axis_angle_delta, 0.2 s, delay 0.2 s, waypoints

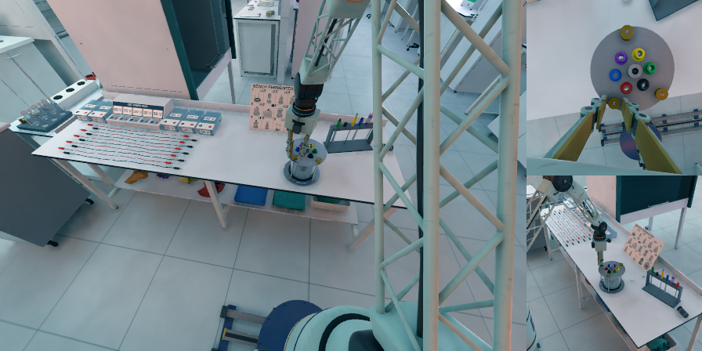R 744 189 206, 1 0 -100, -30 -95 -1, 38. Base. Camera 55 224 865, 62 11 -78, 18 -98 0

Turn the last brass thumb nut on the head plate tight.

position: 0.0 0.0 0.1; rotation: 0.00 0.00 1.00 37.8
base: 0.0 -0.1 0.0
